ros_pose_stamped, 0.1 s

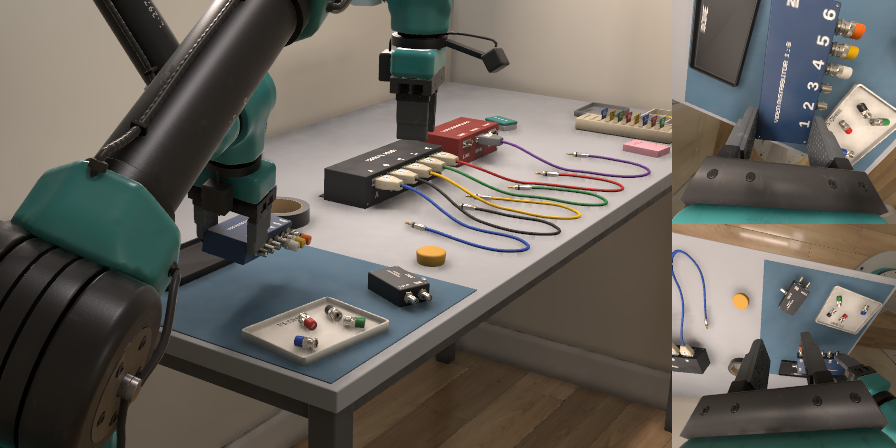R 799 -88 227, 0 0 -100, -96 -27 0, 40. L 619 73 107, 23 19 -96, 15 -98 -16, 60. Camera -427 -697 563, 81 48 -33, 51 -86 1
right_pose: {position: {x: 0.7987, y: -0.0879, z: 0.2271}, orientation: {x: -0.798, y: 0.603, z: 0.001, w: 0.002}}
right_gripper: {position: 0.0401}
left_pose: {position: {x: 0.6194, y: 0.0734, z: 0.1066}, orientation: {x: -0.987, y: -0.063, z: -0.121, w: 0.089}}
left_gripper: {position: 0.0595}

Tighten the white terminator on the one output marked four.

right_pose: {position: {x: 0.7987, y: -0.0877, z: 0.2271}, orientation: {x: -0.798, y: 0.603, z: 0.001, w: 0.002}}
left_pose: {position: {x: 0.6102, y: 0.0779, z: 0.0810}, orientation: {x: -0.982, y: -0.077, z: -0.161, w: 0.057}}
left_gripper: {position: 0.0496}
